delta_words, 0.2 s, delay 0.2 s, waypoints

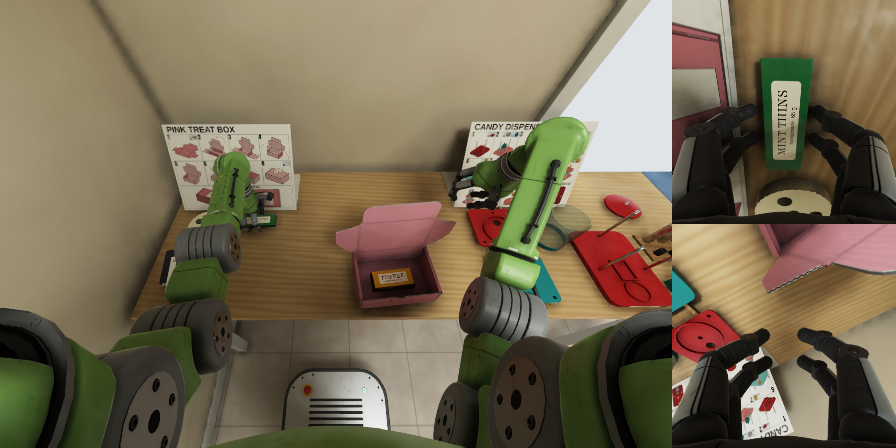R 343 508 447, -13 93 34, -90 -25 36, 30, tips 19 -23 147, 18 23 146, -18 23 147, -18 -23 147. L -291 741 535, 0 100 0, 6 0 -100, 60, tips 19 38 147, 18 -38 147, -18 -38 147, -18 38 146. Base. Head 0 55. Camera 1605, 0 82 57, 100 0 0

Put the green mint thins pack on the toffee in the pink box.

R left 1 away 1 tipaway 0 open 1t500500500i500500500m500500499r500500500 L down 2 tipaway 0 close 31t500494500i500518500m500517500r500483500 B500500500 E499499
